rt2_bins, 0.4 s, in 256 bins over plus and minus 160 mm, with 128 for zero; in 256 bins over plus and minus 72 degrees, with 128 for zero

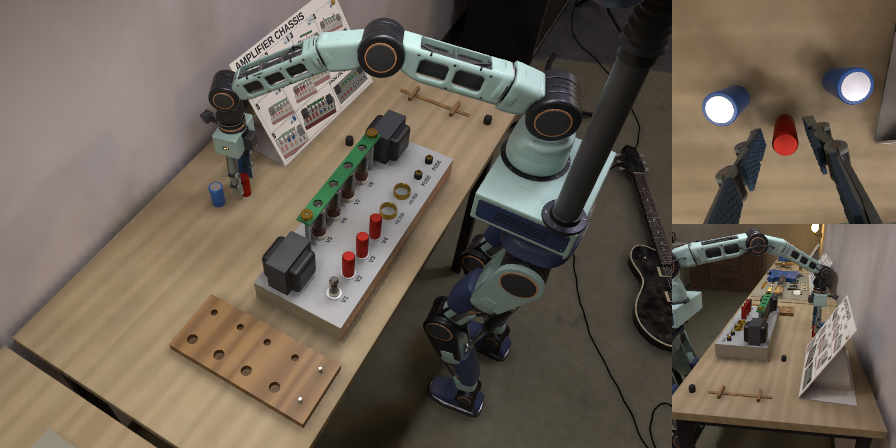R 648 270 874, -1 0 -100, 21 -98 0, 50. Base. Camera -101 1049 2040, 32 -52 -79, -85 -52 0

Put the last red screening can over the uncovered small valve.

0 128 128 127 128 128 128 221 128 128 128
